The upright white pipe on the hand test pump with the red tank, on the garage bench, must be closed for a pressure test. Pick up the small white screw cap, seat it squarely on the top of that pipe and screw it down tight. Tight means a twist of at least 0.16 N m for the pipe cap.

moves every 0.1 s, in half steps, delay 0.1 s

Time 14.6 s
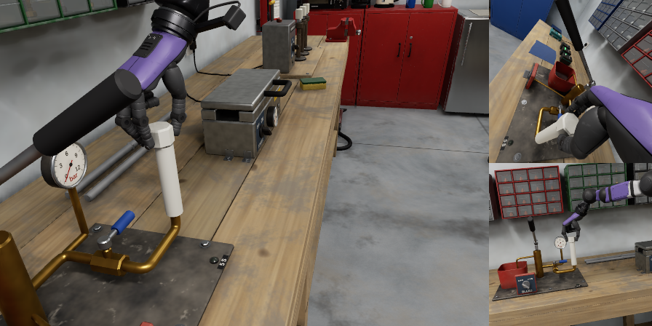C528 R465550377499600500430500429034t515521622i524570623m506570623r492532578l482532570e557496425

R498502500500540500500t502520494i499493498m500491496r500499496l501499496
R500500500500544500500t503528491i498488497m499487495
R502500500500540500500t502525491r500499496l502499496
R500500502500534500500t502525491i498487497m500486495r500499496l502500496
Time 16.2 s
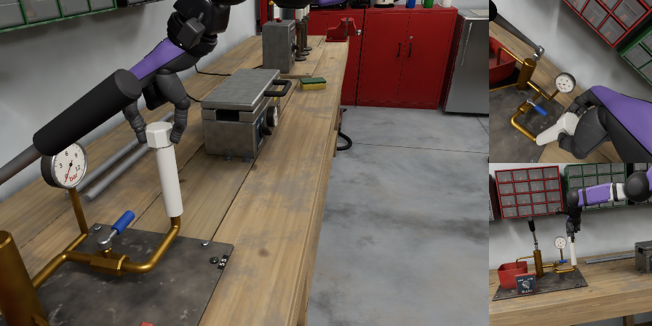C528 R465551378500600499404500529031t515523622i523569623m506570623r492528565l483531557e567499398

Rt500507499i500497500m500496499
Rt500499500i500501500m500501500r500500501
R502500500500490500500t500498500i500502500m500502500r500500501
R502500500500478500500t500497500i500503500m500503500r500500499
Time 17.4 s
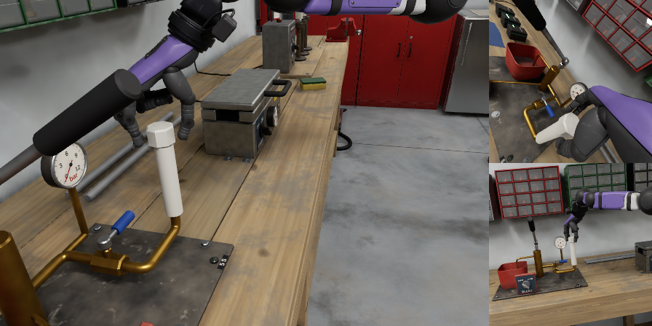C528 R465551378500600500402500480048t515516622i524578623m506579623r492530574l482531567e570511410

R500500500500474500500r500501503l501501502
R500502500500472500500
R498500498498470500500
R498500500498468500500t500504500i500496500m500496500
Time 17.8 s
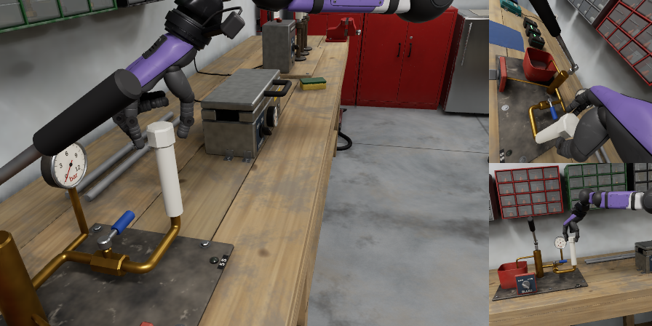C528 R465551378499600501408500460048t515516622i524578623m506579623r492531578l482532570e568511416

R500498498498462498500t500505500i500495500m500495500
R500500498498458498500i500495500m500495500
R498498500498458500500i500496500m500495500
R500500498498464500500t500503500i500496500m500495500
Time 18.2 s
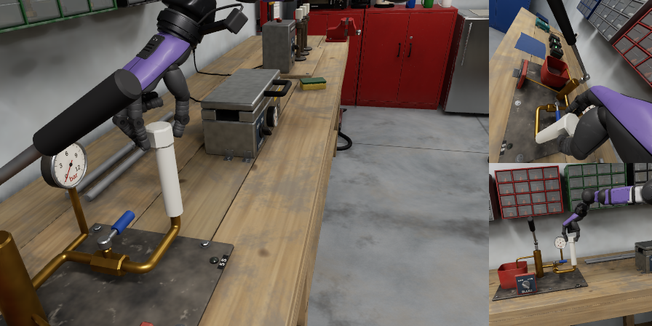C528 R465551378500600501423500436039t515520622i524573623m506574623r492531578l482532570e562504423

Rt500504500i500496500m500495500
R500498500500498498500t500499500i500496500m501500500
R500500500500514500500t500499500i500496500
R498500500500528500500i500496500
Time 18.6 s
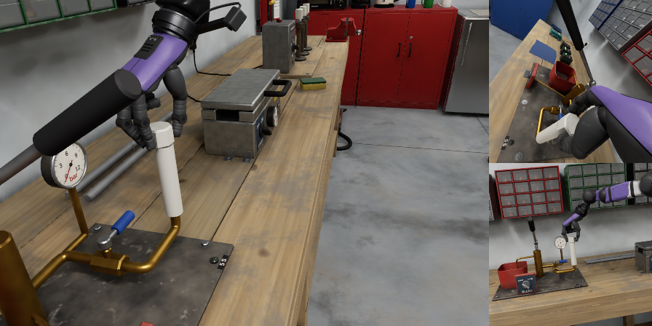C528 R464550378499600500428500430036t515519622i524568623m507572623r492531578l482532570e558498424

R502504500500540500500i500495500
R498500502500544500500i500496500
R500500500500540500500i500495500
R500498500500534500500t500502500i500498500m499499500
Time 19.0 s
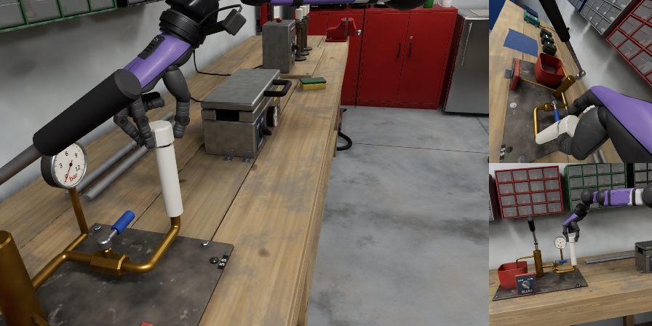C528 R465551378500600500413500451034t515519622i524564623m507572623r492531578l482532570e564507421

R502500500500530500500t501512497i499496499m499495498r500499498l500500499
R500500502502528500500t502523494i498492498m499490497r500499496l501499496
R500500500502526502500t503528491i498487496m500488496
R500500500502526502500t502525492i498486496m500488496r500499496l502499496
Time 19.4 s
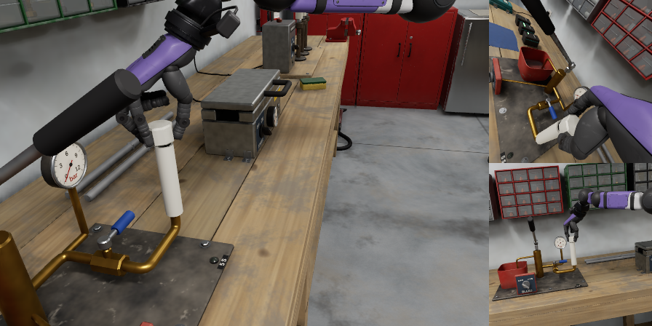C528 R465551378500600499404500472029t515523622i524564623m506570622r492531575l482532568e569511415

R500502502502528500500t502525492i498485496m500487496r500499496l502500496
R498500500502530500500r500499496l502500496
R498500500500536500500r500499496l501500496
R500500500500542500500r500499496l500499496
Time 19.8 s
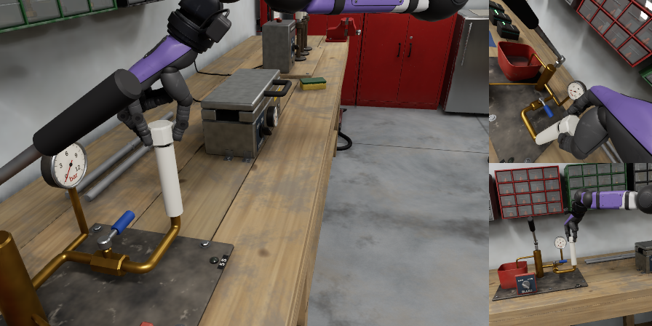C528 R465551378500600499400500493028t515523622i525562623m507569622r492530571l484531563e570510408

R500500502502550500500t503526491r500499496l500499496
R500502500502554500500r500499496l500500497
R502500500502546500500r500500496
R502500502502532500500
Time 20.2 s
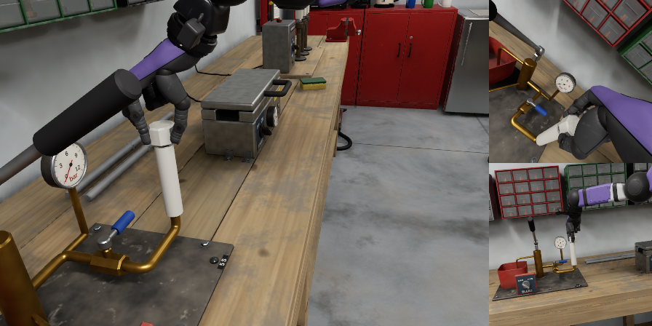C528 R465551378500600499404500529028t515523622i525562623m507570622r492528567l483530558e567499399

R502500502502516500500t503522493i497488497m499489496r499500497l501500499
Rt503518495i497490498m499491497r499500497
hold
hold
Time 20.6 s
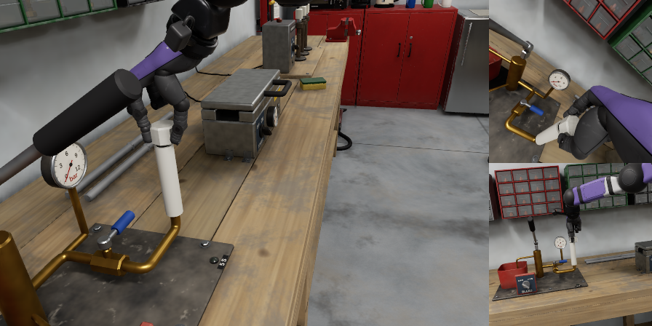C528 R465551378499600500408500539029t515522622i524563623m506569622r492528564l483531556e565491395

R498496500t502516496i499492498m500493498l500500501
R498492500500498500500t502515496i499493498m500495498
R500490498500488500500t502513497i499494499m500495499
R502490498500478500500t501512497m500496499
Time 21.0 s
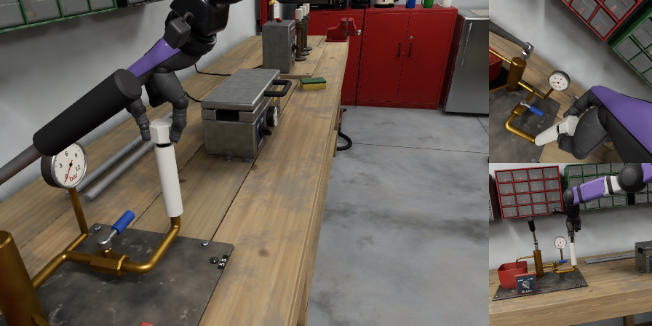C528 R465550378499600500407500537029t515522622i524563623m506569622r492528564l483531556e565491395

R504492500500470500500i499495499
R502492498500464500500t501511498
R502496496500460500500m500497499
R502498496500460500500m500496499
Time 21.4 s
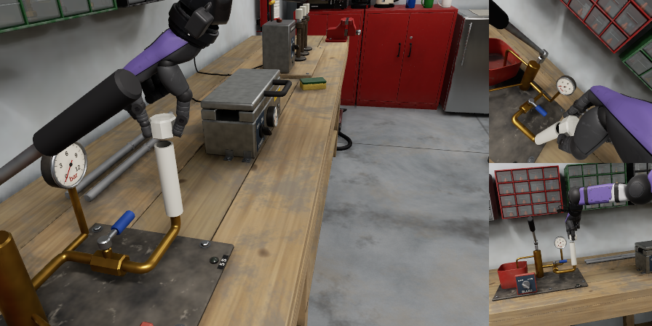C528 R465548378499600500401499514030t515521622i523563623m506569622r492528564l483531556e568501399

R502500498500462500500t501513497
R502500496498462500500t501514497i499494499m500495499
R502500496498464500500
R502500498498468500500
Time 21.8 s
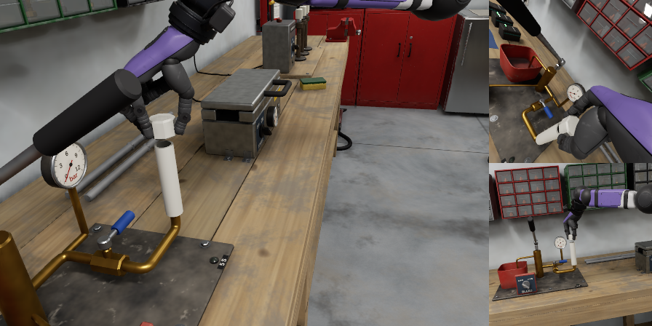C528 R466548377499600500401499485030t515521622i523563623m506569623r492528564l483531556e570509407

R502500496498470500500
R500500496498470500500
R502500496498470498500
R502500498498468498500
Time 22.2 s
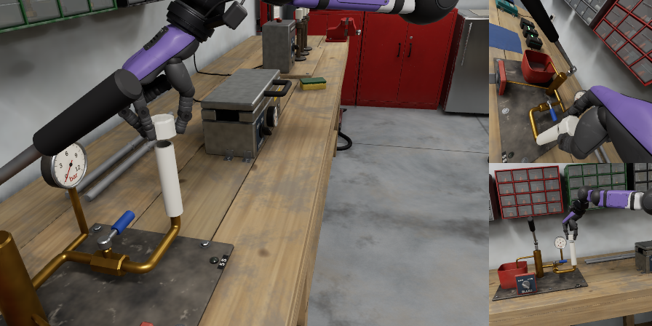C528 R466548376499600501407500463029t515521622i523563623m506569623r492528564l483531556e569512415

R502500500498464500500
R502500500498462500500
R502500500498462498500
R502498500498462498500
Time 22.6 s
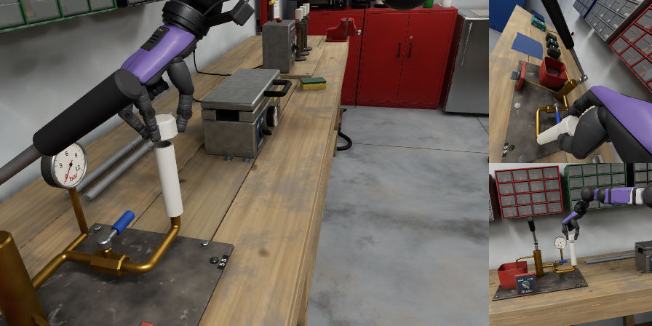C528 R467548376499600501422500437029t515521622i523563623m506569623r492528564l483531556e562504423

R500498500498466500500
R500500500498474500500
R502500500498484498500t501512497i500495499m500496498
Rt500510498i500496499m500497499
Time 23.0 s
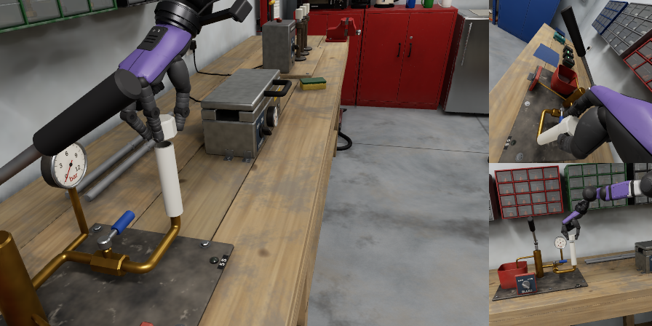C528 R467548376499600500435500424029t515521622i523563623m506569623r492528564l483531556e557497425

Rr500501499
hold
Rt501510498
R498504498
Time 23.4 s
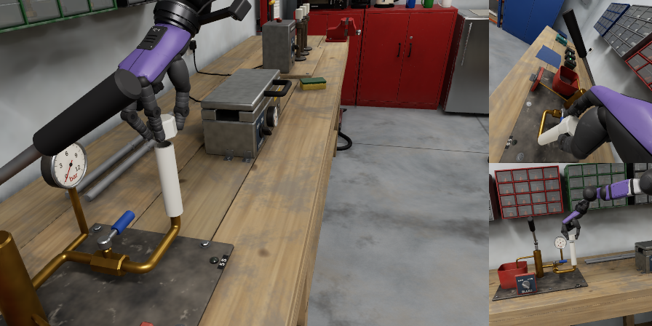C528 R467548376500600500436500423030t514521622i524563623m506570623r492529564l483531557e556495426

R496508496
R498510496
R498510498
R500510500
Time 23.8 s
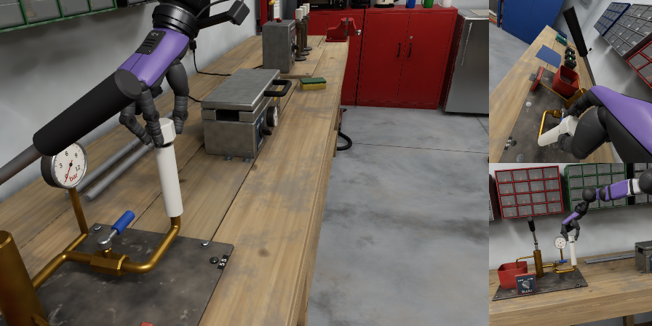C528 R467550376500600500436500423030t514521622i524563623m506570623r492529564l483531557e556494425

R500506500
Rt502512497i499495499m500496499
Rt502513497
Rt502514497i499494499m500495499
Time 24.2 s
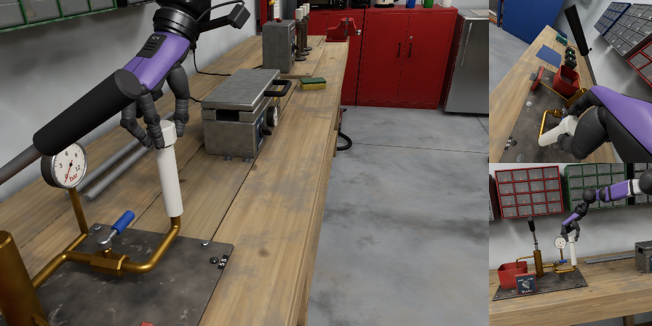C528 R467550376500600500436500423030t515521622i524562623m506569623r492529564l483531557e556494425

R500504500
R500504500500502500500
R500504500500510500500
R500504500500520500500
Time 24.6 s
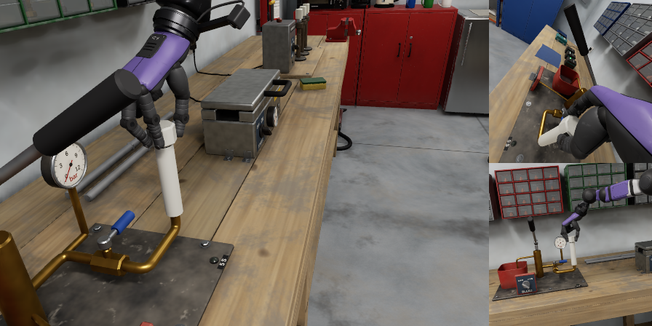C528 R467550376500600500435500424029t515521622i524562623m506569623r492529564l483531557e556495425

R498504500500528500500
R498504500500534500500
R498504500500536500500
R498504500502536500500
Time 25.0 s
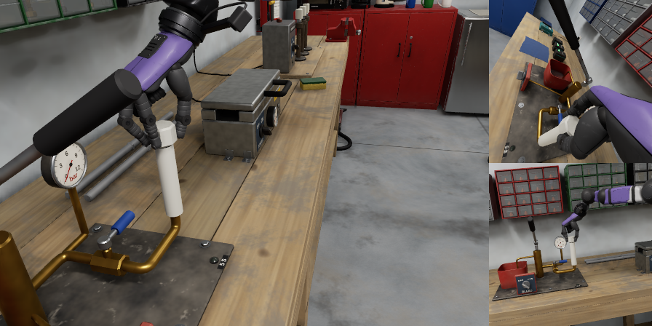C528 R466550376500600499419499442029t515521622i524562623m506569623r492529564l483531557e563505422

R498504500502536500500
R498504500500534500500
R498504500500530500500
R498502500500528500500
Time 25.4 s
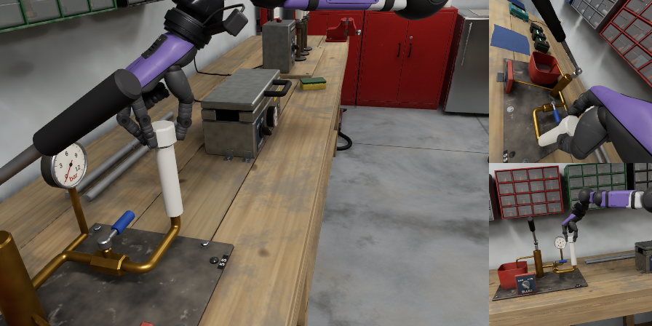C528 R466550375500600499408500461029t515521622i524562623m506568623r492529564l483531557e567510417

R500502500500528502500
R500504500502528502500
R498504500502530500500
R498502500502532500500
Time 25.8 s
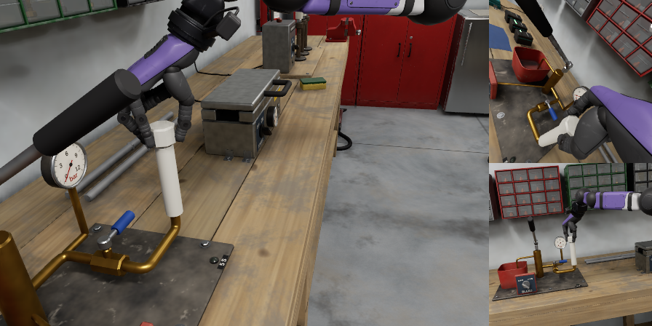C528 R465551375500600499402499483029t515521622i524562623m506569623r492529564l483531557e570510409

R498502500500534500500
R498504500500536500500
R498502500502536500500
R498502500502536500500
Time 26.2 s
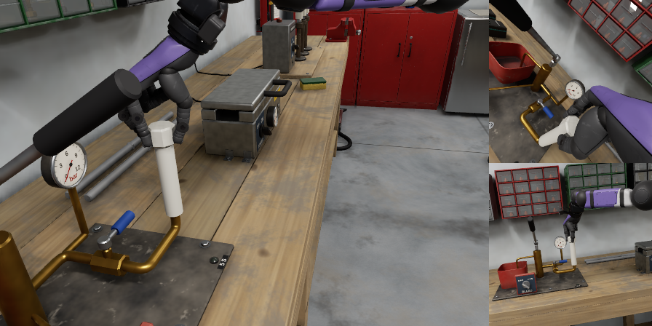C528 R465551376499600499400500505029t514521622i524562623m506569623r492529564l483531557e570506404

R498504502502536500500
R498502502502536500500
R500502502500532500500
R500502502500526500500
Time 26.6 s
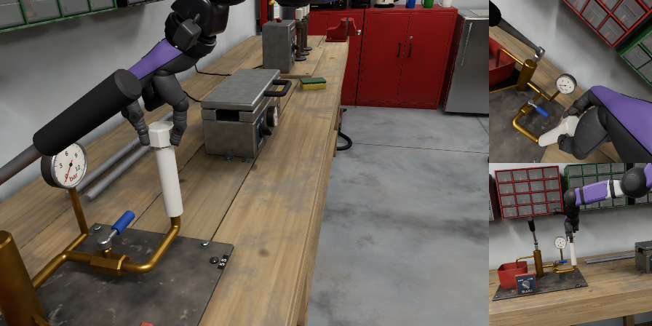C528 R464551376500600500405500530029t514521622i524562623m506569623r492529564l483531557e567495396

hold
R500502500500506500500
R502502500500502500500t503513497i499496499
Rt503514496
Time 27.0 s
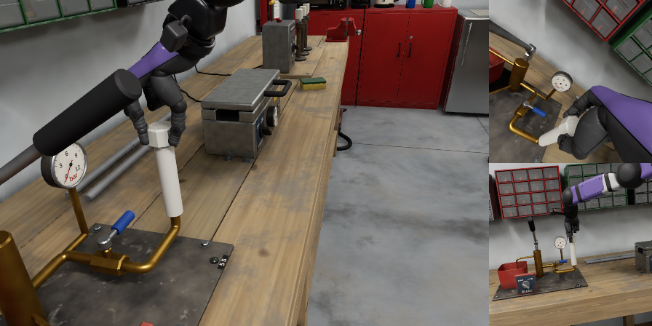C528 R464551376499600499408500539029t514521622i524562623m506569623r492529564l483531557e564488393

Rt503515496
Ri498495499m501495498
R500498500t502514497
R500494500
R500494500t502512498i499495499m500495499
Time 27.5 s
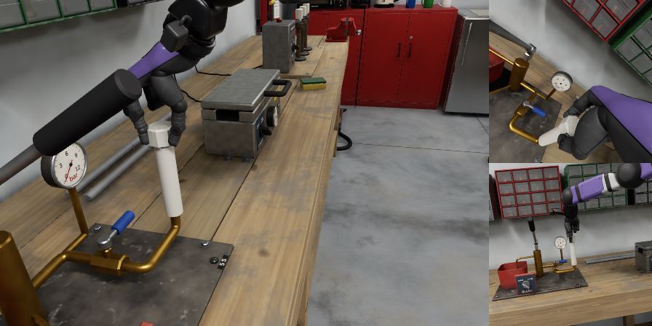C528 R465550376500600500408500538030t515522622i523563623m507570623r492529564l483531557e564487393

Rt502510498m500496499
Rt502511497m499495498
Rt502513497i499493499m499494498
Rt502510498i499495499m500495499r500500499
R500498500t500503500i500498500m501498500
R500500500t500499500i500501500m501501500r499500500
Rt500498500i500502500m500502500r499500500
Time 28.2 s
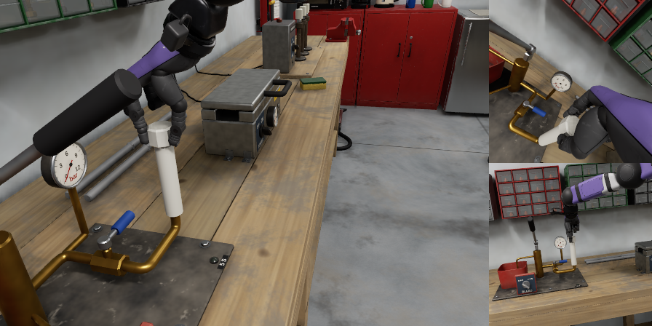C528 R465550376499600500408500539031t515521623i524564623m507571623r492529564l483531557e565488393

R500500500500498500500t500500499i499500500m500501500r500500499
R500500502500490500500t500499500i500501500m500501500r500500499
R502502504500480500500t500495500i500508500m500506500r500500501l500500501
R502502506500470500500t500490500i500517500m500509500r500501505l500500506
R502500504500464500500t500493500i500514500m500507500r500501506l500499507
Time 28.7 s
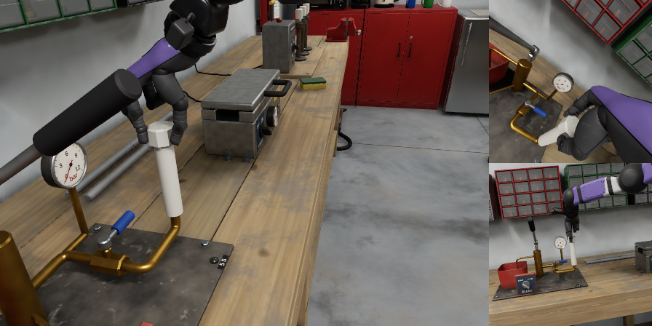C528 R465550376499600500405500532036t515518622i524567623m507573623r492529565l482531557e566493395

R502500504500462500500t500499500i500509499l500501507
R502500504500462500500t500503500i500502499r500500506
R500500506500464500500r499500505l501501503
R498500504498464500500r499500504l500501502
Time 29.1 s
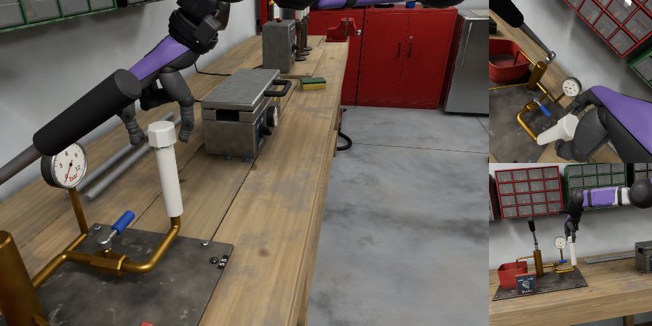C528 R465550377500600500400500505052t515513622i524581623m507580623r492530572l482531564e569505403

R500500502498466500500r499502504l500501505
R500500502500468500500r500501502l500501502
R500500498500470500500r500501502l500501502
R500500498498470500500l500501502
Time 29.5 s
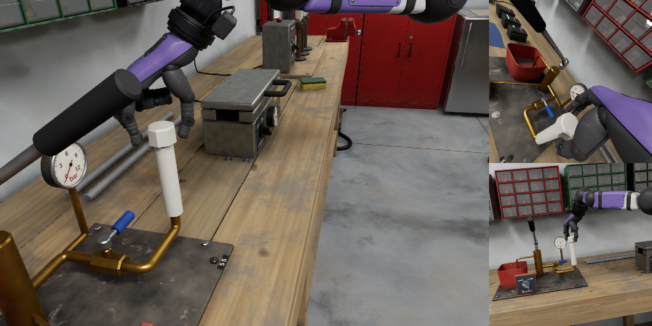C528 R465550378499600501403500476050t515515622i524580623m507580623r491531578l482532568e570511413

R500500500498470500500
R500500500498470500500
R498500498498468498500
R498500498498464498500t500503500i500495500m500495500l500500501
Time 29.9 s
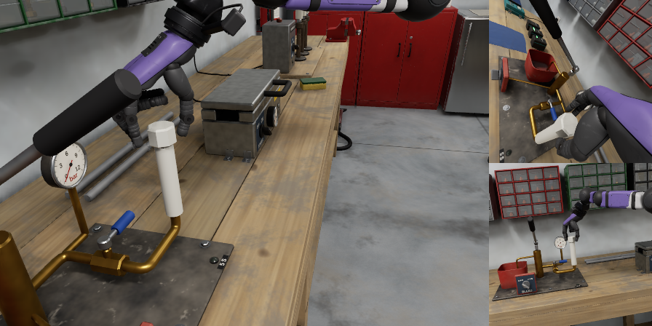C528 R465550377499600501409499458050t515515622i524580623m507580623r491531578l482533570e567510418

R500500500498464500500t500504500m500494500
R502500500498464500500i500495500m500494500
R500500498498468498500i500495500m500494500
R498496498498474498500t500502500i500495500m500494500
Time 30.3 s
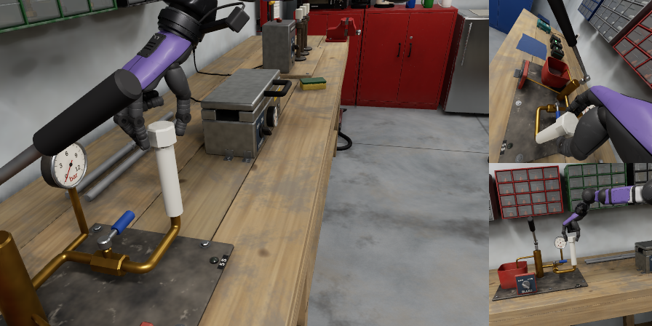C528 R465550377499600501426500433041t515518622i524575623m507574623r491531579l482532570e559499424

Rt500497500i500495500m500494500
R498500500500498500500i500495500m500494500
R498502498500514500500i500495500m500494500
R498500500500528500500i500495500m500500499
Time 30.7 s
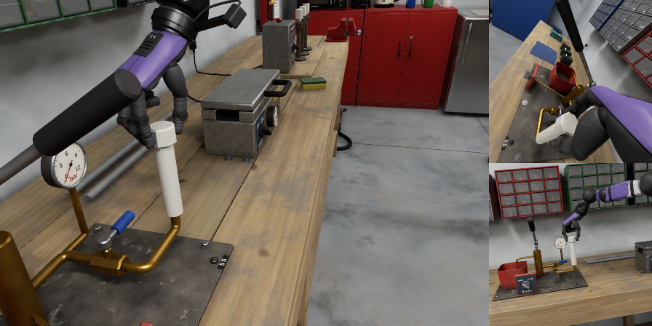C528 R465550377500600500431500427037t515516622i524570623m507568623r491531579l482532570e557496425

R502504500500540500500i500495500
R500502502500544500500t501508499i500498500m499495499r500500499
R502502500500540500500t502518496i499493498m499489497r500499496l501499498
R500500502502534500500t502527493i498488497m499486496l502499496
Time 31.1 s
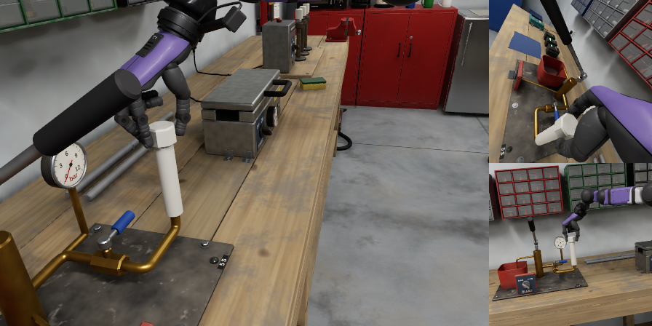C528 R465550377500600499415500447036t515516622i524566623m507567623r491531579l482532570e564506421

R500500502502530500500r500499496
R500500502500528502500t502523494i498490497r500499496l502500496
R500500502500526502500t502520496i498491498m500489496r500499496l501499496
R500500502502526500500t502521495r500499496l501499496
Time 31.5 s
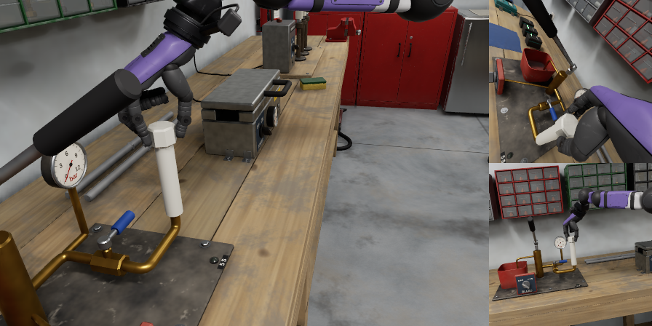C528 R465550377500600499405499469032t515518622i524565623m506565623r491530575l483531566e569511415

R498500500502528500500t501519496r500499496l501499496
R500500500502532500500t502522494i498489497m499488495r500499496l501500496
R500500502500538500500t502525493i498489497m499487494r500499496
R500500502500542500500t503527492i498487497m499485494r500499496l500500498
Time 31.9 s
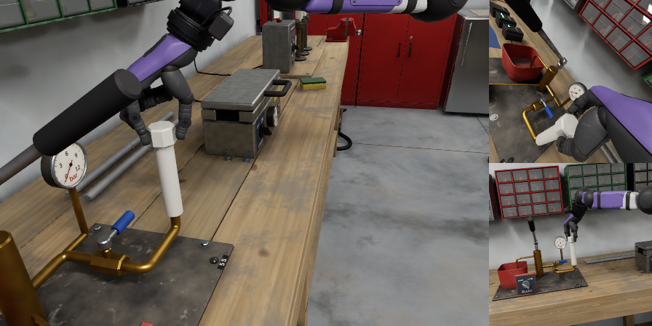C528 R465550377500600499401499489032t514518622i524565623m506565623r492529570l484530560e570510408

R500500502502550500500r500500496l500500498
R500500502502554500500t502524494i499489497m500487495r500500496
R500500502502546500500t503527492i498488496m500485494l500501499
R500500500502534500500r500500497
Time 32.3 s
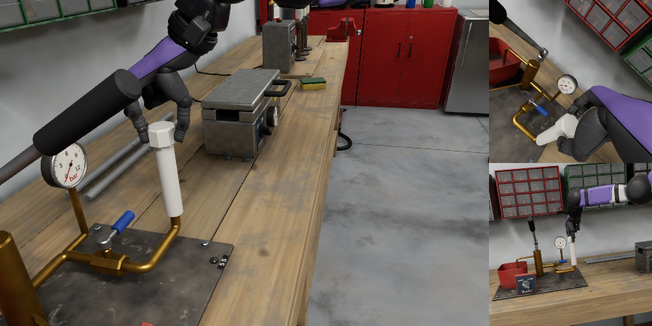C528 R465550378499600499403500524032t514518622i524565623m506565623r492528566l483530557e568499398

R500500500t503525493i498490497m499486494
R500500500500506500500t503522494i499491498m499488495
Rt503520495i499492498r500501498
Rt503519496m500489496
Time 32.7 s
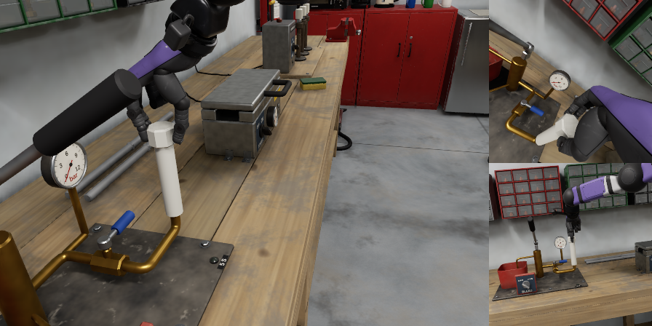C528 R465551378499600500408500539032t514518622i524565622m506565623r492528565l483531556e565490394

Rt502515497i499494499m500491497
R500500500500498500500t501505499i500498500m500497499r500499500
R500500500500496500500t500499500i500501500m500501500
R500500498500488500500t500498500i500502500m500502500
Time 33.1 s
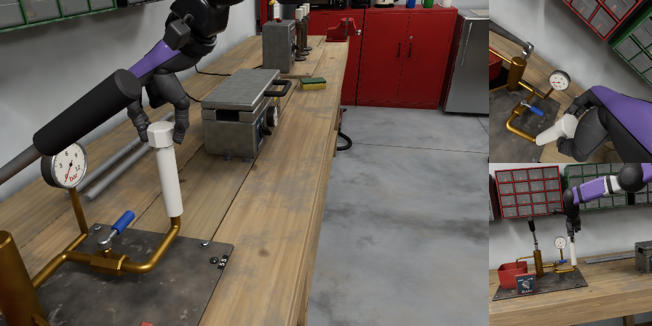C528 R465550378499600500407500538035t514516622i525566623m506566623r492528565l483531556e565491395

R500500498500476500500t500497500i500503500m500503500
R500502500500458500500t500497500i500504500m500504500
R500502500500446500500t500495500i500510500m500513499r500501505l500500506
R502500500500446500500t501500500m500511500r500501506l500499507
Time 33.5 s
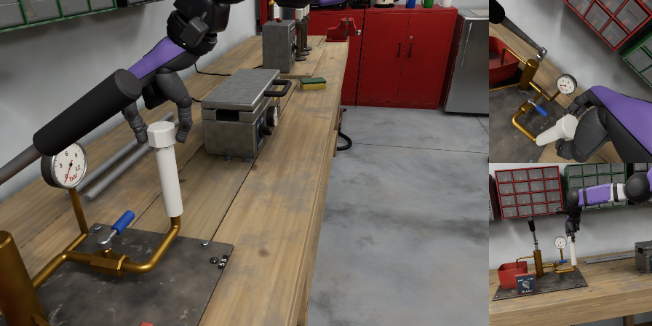C528 R465551378499600500401499516042t514513622i524570623m506570623r492528565l483531556e568500399

R502498500498452500500t501503500i499507500m500507500r499503510l499500506
R500500500498460500500r499502506l499501508
R500502500498466500500r499502506l500502507
R500500498498470500500i500501500l500501506
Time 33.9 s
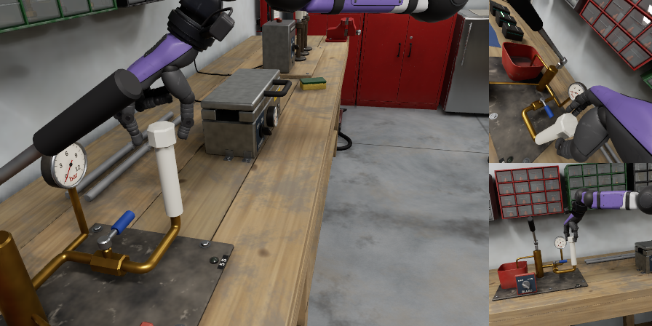C528 R465551377499600500402499480049t515515622i524578623m506579623r491531576l482532567e570511411

R500498500500472500500t500501500l500501502
R500500500500472500500l500500502
R500500500498470498500
R500502500498466498500
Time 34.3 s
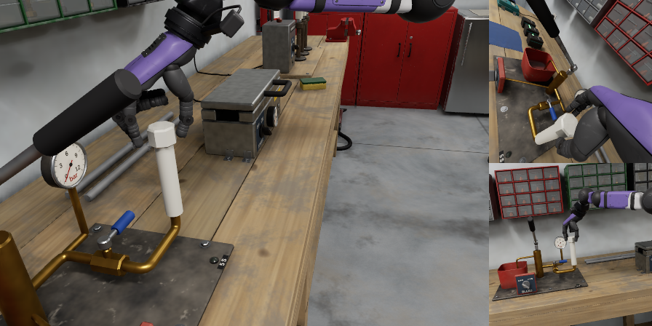C528 R465551377500600501409500459048t515516622i524579623m506579623r491531578l482532570e567510418

R498500498498462500500t500504500i500496500m500495500
R500500498498454500500i500495500m500494500
R500498500498448498500t500504500i500495500m500494500
R498498500498456498500t500498500i500496500m500494500
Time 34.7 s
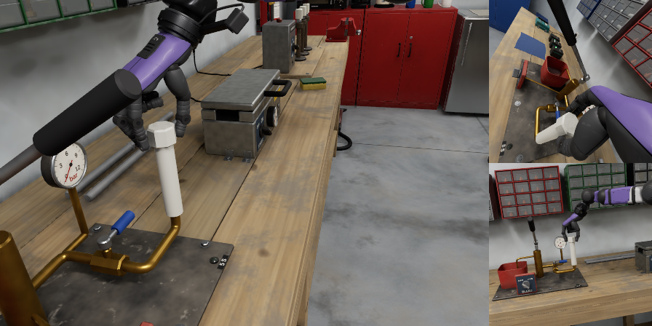C528 R465551377499600501423500436042t515518622i524575623m506575623r491531578l482532570e562504422

R500498498498468500500i500496500m500494500
R502500496498482500500i500496500m500494500
R500498500498498500500i500496500m500494500
R500500500500514498500i500496500m500499499
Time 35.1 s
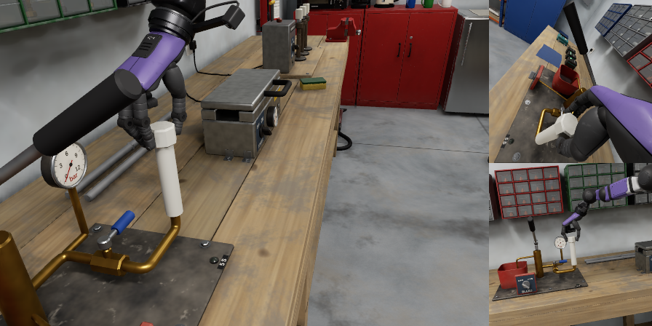C528 R465550377499600500438500422038t515516622i524570623m506568624r491531578l482532570e554491425

R500502502500526498500i500496500
R498502500500540500500t500503500i500501500m500497499
R500502502500552500500t500510499i500498500m500493499r500500498
R502500500500550500500t501519496i499493498m499490497r501499496l501500497
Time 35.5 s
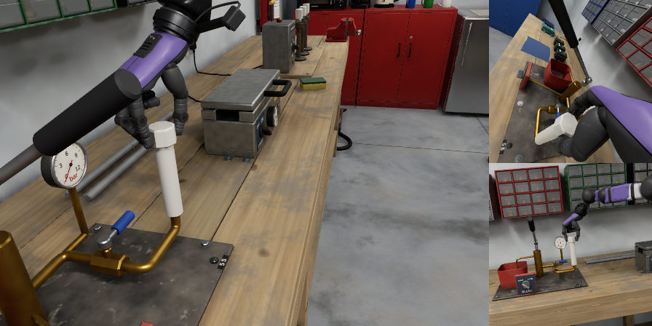C528 R464551377500600500421500438035t515517622i524568623m506566623r491531578l482532570e559500424

R500498500500542502500t503526492i498488497m499487495l502499496
R498500498502536502500t504526492i498488497m499486494r500499496
R498498498502532500500t504527492i498487497m500485494r500499496l501499496
R498498498502530500500r500499496l501499496
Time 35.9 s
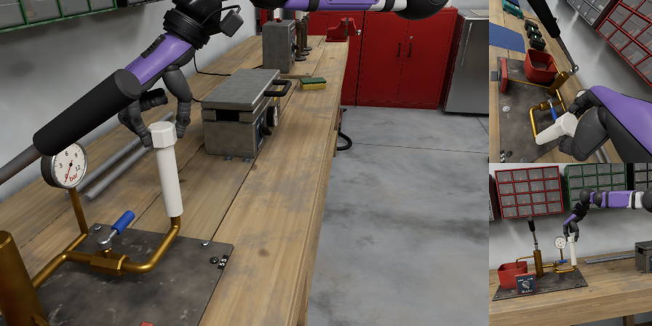C528 R465551378500600500407500465031t514520622i523566623m506564622r492530575l483531566e567510417

R498498498500530502500i499488497r500499496l501499496
R500498498500532502500r500499496l501500496
R500498498502536500500t505527491r500499496
R498500498502542500500r500499496
